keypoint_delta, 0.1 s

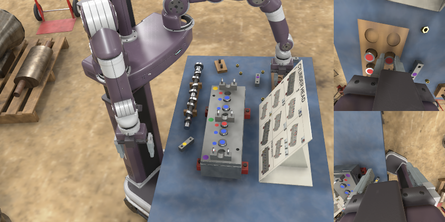R -220 965 804, 0 100 -1, -100 0 6, 94. L 396 1157 1325, 0 100 0, -98 0 20, 28. Base. Camera 1196, -8 69 72, 99 12 0

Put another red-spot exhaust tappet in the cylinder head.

R500500500 L493473494512500498490500502 B500500500
